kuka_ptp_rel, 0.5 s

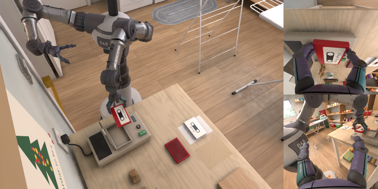R joints 145 57 27 112 28 -61 -14, 288 -110 1091, -10 99 -7, 99 9 -14, 83, tips 0 -50 96, 8 49 97, -8 49 97. L joints 132 -12 -8 69 6 -53 -48, 455 167 972, 19 14 -97, -64 77 -2, 59, tips 0 35 97, 8 -35 97, -8 -35 97. Torso joints 293. Camera 865 380 1707, -57 -14 -81, -25 97 1

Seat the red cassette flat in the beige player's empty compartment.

L: PTP_REL {A1 -15.67, A2 -0.46, A3 -2.68, A4 -29.40, A5 -0.52, A6 -15.10, A7 8.19}
L: GRIP(44.2)
